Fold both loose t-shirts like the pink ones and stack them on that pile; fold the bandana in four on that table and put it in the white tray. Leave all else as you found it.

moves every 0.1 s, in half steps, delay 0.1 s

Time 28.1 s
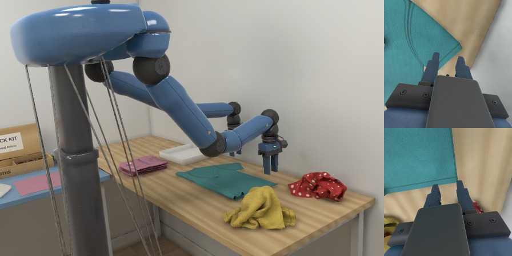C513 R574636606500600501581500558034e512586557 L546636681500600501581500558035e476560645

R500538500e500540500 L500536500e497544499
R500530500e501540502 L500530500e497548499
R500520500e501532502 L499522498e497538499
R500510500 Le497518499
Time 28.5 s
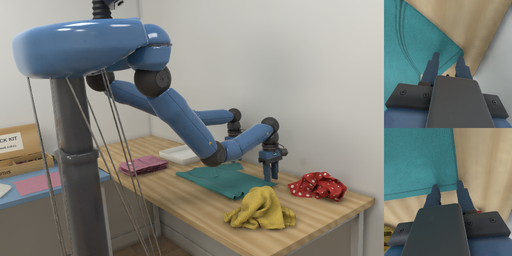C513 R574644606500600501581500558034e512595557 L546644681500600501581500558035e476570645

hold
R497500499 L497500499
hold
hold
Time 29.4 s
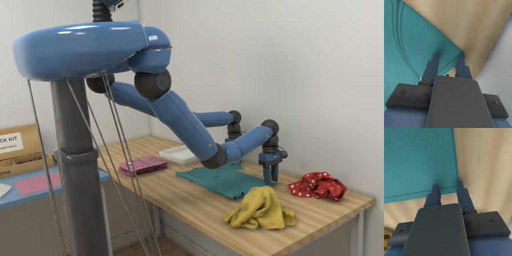C513 R574646606500600501581500558034e511597557 L546646681500600501581500558035e476571646

R500508500 L500506500500500500497
R500508500 L500504500500500500496
L500506500500500500508
hold
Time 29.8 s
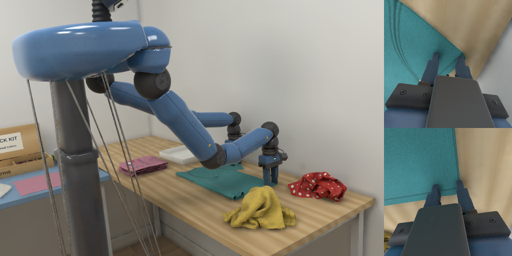C513 R574648606500600501581499558034e511597556 L546648681500600501581500558033e477569646

L500506500500500500503
hold
hold
hold
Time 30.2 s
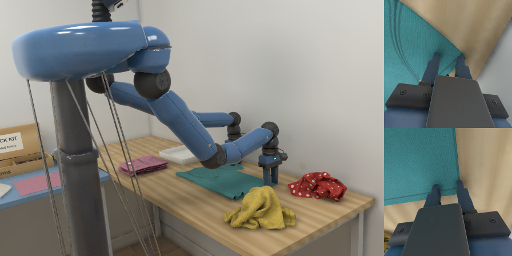C513 R574648606500600500581500558034e511597557 L546648681500600501581499558034e476570646

hold
R499508498500500500490 L499506498498500501490
R496508498500500500490 L496508498498500501490
R495508496 L494508497
R495506496500500500493 L492506495
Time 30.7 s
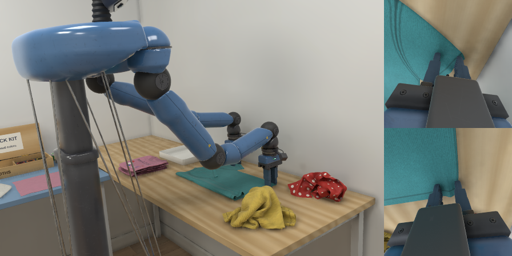C513 R573648605500600500581500558024e511597556 L546648681500600500581499558024e476570646

R494508497500500500490 L492508495500500500490
R494508497500500500490 L494508494501500502490
R494508497500500500495 L492508495499500503495
R495508496 L492508495
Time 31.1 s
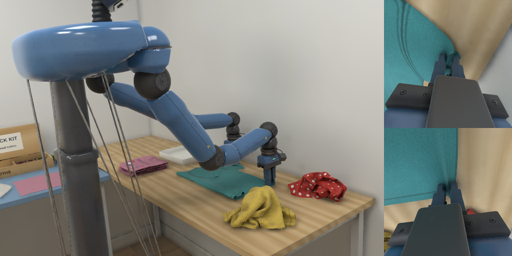C513 R572648605501600500581499558010e510598556 L544648680500600501581499558010e474574645

R495508496500500500497 L492508495500500500497
R492508495 L492508495
R492508495 L491508493
R492508495 L491508493
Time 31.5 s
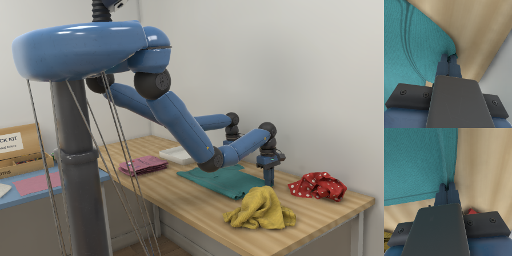C513 R572648604501600501581499558006e509599555 L543648680501600501581499558005e473577644

R492508495 L492508495
hold
hold
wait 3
R496504498 L495498496
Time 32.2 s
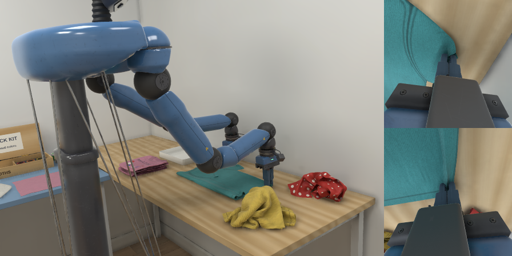C513 R571648604501600501581499558006e508600554 L543648679501600501581499558005e471579643

R495498496500500500500 L491484493
R495490496502500499500 L488466491500500500500
R492480495503500498500 L483454487501500497500
R492478495504500495500 L479454484502500496500
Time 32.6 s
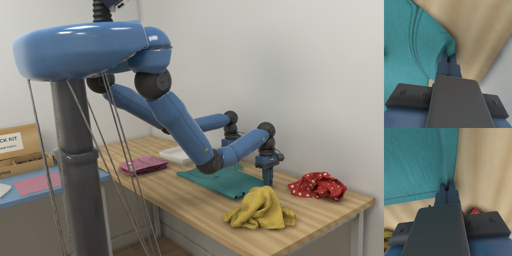C513 R570647603501600501581498558006e507601553 L541644678501600501581499558005e469582642

R491480493 L476456484502500496500
R492484495502500496500 L475462482502500496500
R494486497505500492500 L475468482504500495500
R492490495505500492500 L472472480505500492500
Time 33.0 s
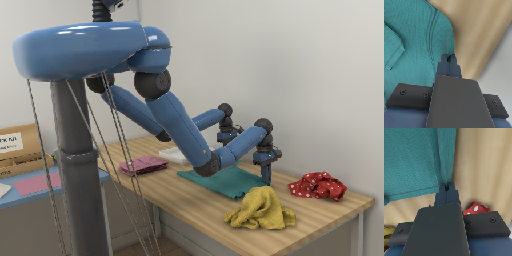C513 R569642602505600504581494558005e505603552 L536634674504600503581495558005e463590638

R491490493507500491500 L468472477507500491500
R490490492507500491500 L464472475507500491500
R489490493507500491500 L463474473507500491500
R489492493507500491500 L462480471507500491500
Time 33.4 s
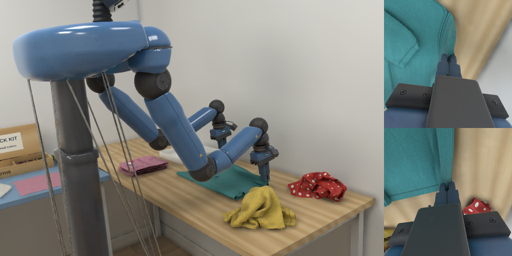C513 R567640601511599508581486558005e501606548 L529628669511599508580487558005e455598633

R489494493506500490500 L460484472507500491500
R489498493506500490500 L461490474507500491500
R489500493507500491500 L463496473507500491500
R489500490507500491500 L463506473507500491500
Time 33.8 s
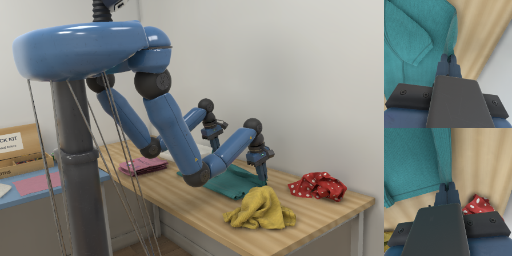C513 R564639599518597513579478557005e495609544 L521624663518598513579478557005e446605628

R489502490507500491500 L463512473505500492500
R488506491505500492500 L461518474505500492500
R489506493505500492500 L461522474507500491500
R489508493507500491500 L464524475507500491500
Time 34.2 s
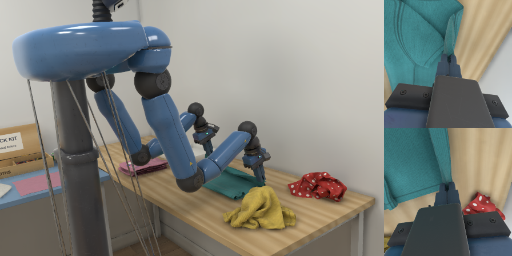C513 R562640597524595518578470556005e489611540 L513626657524595518578470556005e434610622

R489508493507500491500 L467526475505500492500
R490508492505500492500 L468528477503500494500
R491508493503500494500 L471530478502500496500
R491512493504500495500 L473534481502500496500
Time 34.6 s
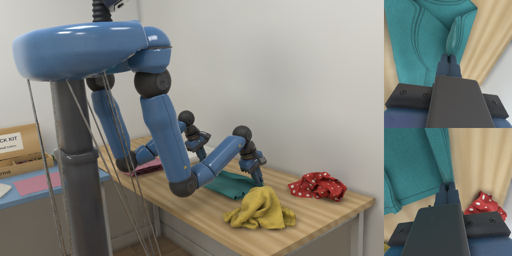C513 R560641595530593522576463554005e484613535 L505632652530593521576463554005e420614616

R492512495504500495500 L475538482502500496500
R492512495502500496500 L478538483502500496500
R492510495502500496500 L481534488502500496500
R495508496502500496500 L486526492
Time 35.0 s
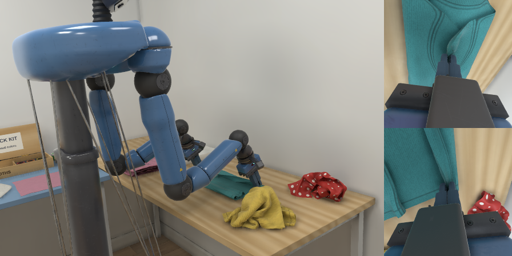C513 R558644594533591524574459553005e480615532 L499640648532592523574460554005e409616612

R499506498 L491518493
R500504500
L500502500
hold
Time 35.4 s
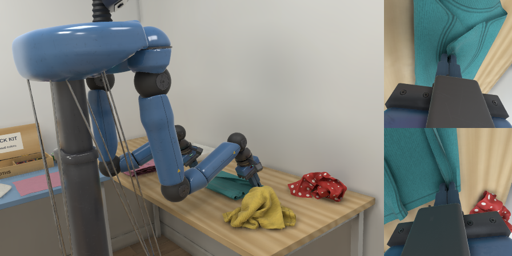C513 R557645594535590525573457553005e478615530 L497644646533591524574459553005e405616610

hold
R499500498500500500511 L500500500502500499511
hold
L500500500500500500500
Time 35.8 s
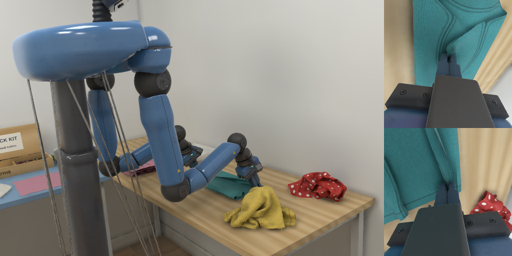C513 R557645594535590525573457553005e478615530 L497645646534591524574458553005e405616610

hold
hold
hold
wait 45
R497498499496500505500 L496500498496500505500
